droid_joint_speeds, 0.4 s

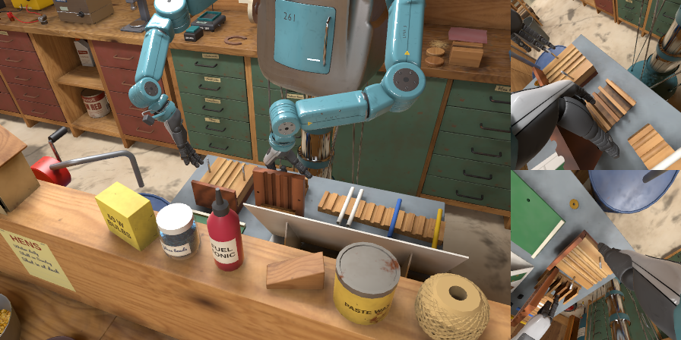R joints 76 22 -110 49 135 -70 86, 476 -91 173, -35 89 -29, -6 -33 -94, 30, tips 55 104 74, 27 144 97, 4 153 102. L joints 50 26 -68 81 64 -81 -29, 404 144 111, -21 44 -87, -13 87 47, 63, tips 15 8 124, 15 -96 125, 6 -44 74. Torso joints 506. Base. Camera 1099 591 835, -59 -49 -64, -59 80 -6

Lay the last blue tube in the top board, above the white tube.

[-0.01, 0.05, 0.01, -0.01, -0.01, -0.03, -0.04, 0.69, 0.000, 0.000, 0.000, 0.000, 0.000, 0.000, 0.000, 0.000, 0.000, -0.32, 0.57, 0.15, 0.50, 0.10, 0.31, -0.17, 0.56, 0.000, -0.010, -0.001, 0.001, 0.036, -0.001, 0.000, 0.000, 0.000, 0.000, 0.000, 0.000, 0.000]
